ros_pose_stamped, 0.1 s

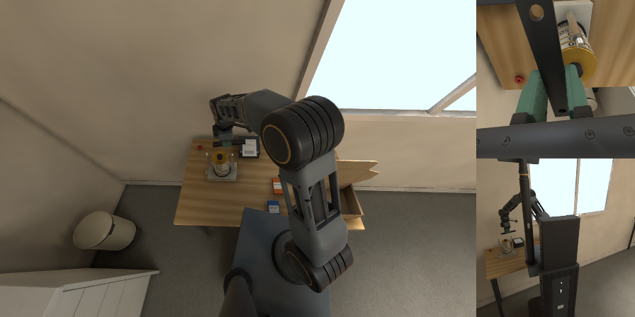R 414 328 238, 0 -1 -100, -94 -34 0, 23. Base. Head 13 58. Camera 7 182 782, 52 12 -85, 23 -97 0
pose: {position: {x: 0.4138, y: 0.3282, z: 0.2382}, orientation: {x: 0.818, y: -0.575, z: 0.001, w: 0.002}}
gripper: {position: 0.0233}
base: {forward: 0.0000, left: 0.0000, turn_left: 0.000}
head: {pan: 0.228, tilt: 1.007}

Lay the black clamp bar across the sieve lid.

pose: {position: {x: 0.3844, y: 0.3575, z: 0.2321}, orientation: {x: 0.782, y: -0.623, z: 0.001, w: 0.002}}
gripper: {position: 0.0137}
